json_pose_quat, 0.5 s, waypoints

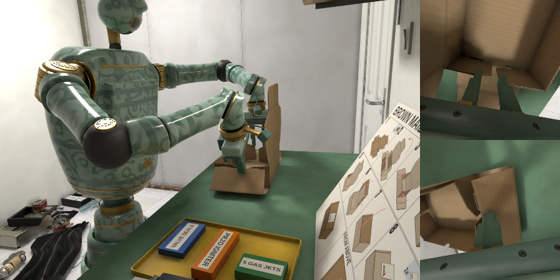R 499 -78 79, 2 42 -91, -2 -91 -42, 0. L 502 212 79, 5 0 -100, -100 2 -5, 28. Base. Camera 676 -833 349, -32 92 -23, 95 32 -6
{"right": {"position": [0.499, -0.078, 0.079], "rotation": [0.217, -0.976, 0.012, -0.009], "gripper": 0.000}, "left": {"position": [0.502, 0.212, 0.079], "rotation": [0.016, -0.699, 0.715, -0.017], "gripper": 0.028}, "base": [0.000, 0.000, 0.000]}

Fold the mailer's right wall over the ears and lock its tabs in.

{"right": {"position": [0.498, -0.088, 0.097], "rotation": [0.146, -0.989, 0.014, -0.029], "gripper": 0.017}, "left": {"position": [0.502, 0.213, 0.072], "rotation": [0.013, -0.699, 0.715, -0.013], "gripper": 0.029}}
